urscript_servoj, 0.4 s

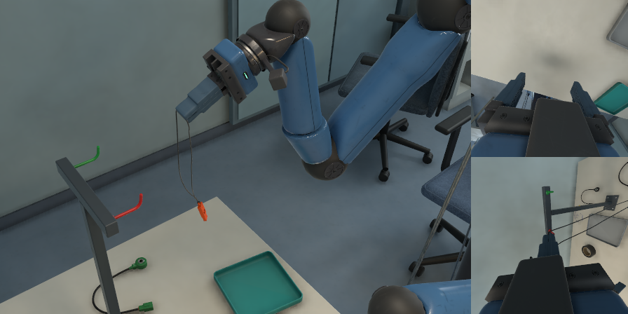R joints 32 28 140 17 -107 77, 530 -421 548, 86 -20 -46, -48 -5 -88, 0. L joints -27 26 82 0 -108 27, 532 -10 181, 0 0 -100, 0 -100 0, 94. Torso joints 786. Camera 998 132 1022, -57 -54 -62, -69 73 0
servoj([0.5586, 0.4907, 2.4519, 0.3047, -1.8623, 1.3488]) # right
rq_move(255) # right
servoj([-0.4641, 0.4531, 1.4366, -0.0008, -1.8899, 0.4638]) # left
rq_move(0) # left
set_torso([0.786])

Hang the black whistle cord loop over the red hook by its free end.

servoj([0.4325, 0.5159, 2.3843, 0.2399, -1.8477, 1.4995]) # right
